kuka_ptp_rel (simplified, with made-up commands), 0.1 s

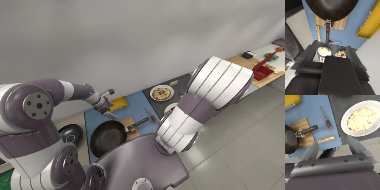R joints 69 -10 26 142 46 28 75, 199 -345 296, 34 8 -94, -10 -99 -12, 94. L joints -16 19 0 123 30 43 82, 356 23 334, -9 -33 -94, 100 -3 -8, 94. Torso joints 878. Base. Camera 5 -32 886, 56 -25 -79, -41 -91 0

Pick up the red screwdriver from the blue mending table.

R: PTP_REL {A1 0.41, A2 -0.13, A3 0.02, A4 0.08, A5 -0.09, A6 0.16, A7 -0.30}
L: PTP_REL {A1 -0.07, A2 -0.26, A3 0.02, A4 0.28, A5 0.04, A6 -0.12, A7 0.00}
